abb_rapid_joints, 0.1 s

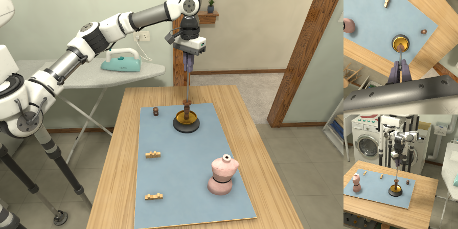R joints -69 107 77 72 77 107 120, 737 298 307, 0 1 -100, -80 60 0, 7. Torso joints 680. Base. Camera 728 -407 680, -6 75 -65, 100 7 -2
MoveAbsJ [-69.1,107.4,76.9,72.4,77.1,107.1,119.9], vmax, fine, tool0;
g_MoveTo 7.0;
Set_torso [680.3];
Set_base [0.0,0.0,0.0];

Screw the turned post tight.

MoveAbsJ [-68.9,106.3,75.5,72.8,78.6,108.0,144.4], vmax, fine, tool0;
g_MoveTo 19.0;
Set_base [-0.2,0.0,0.0];
